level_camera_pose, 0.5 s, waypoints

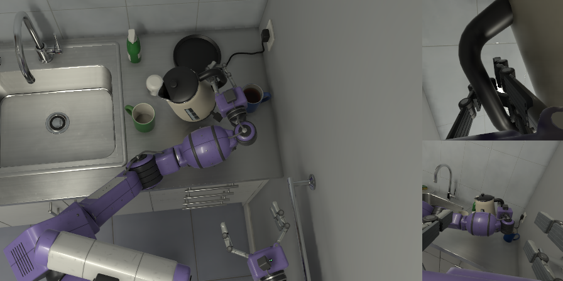R 201 1237 198, -33 11 94, 94 -8 34, 128. L 131 1392 703, -39 -1 92, -90 20 -38, 17. Camera 1621, 8 95 31, 100 -8 0
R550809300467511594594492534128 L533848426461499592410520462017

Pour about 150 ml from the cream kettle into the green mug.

R550809299 L523842428456501590420546460000
